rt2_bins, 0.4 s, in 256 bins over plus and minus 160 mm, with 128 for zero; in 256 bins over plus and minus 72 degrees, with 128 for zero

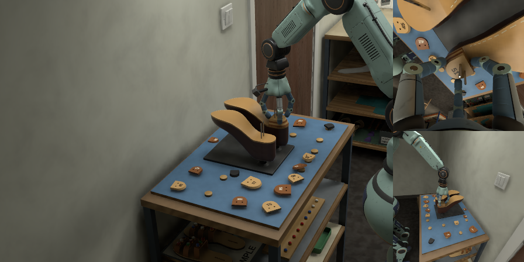R 456 -176 155, -4 2 -100, 49 -87 -4, 55, tips 0 -35 146, 31 18 147, -31 17 147. Base. Camera -193 1382 1001, 48 -75 -47, -86 -50 -7

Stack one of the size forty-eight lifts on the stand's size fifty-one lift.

0 127 104 152 127 128 123 130 128 121 128 133 131 128 123 131 128 128 128 128
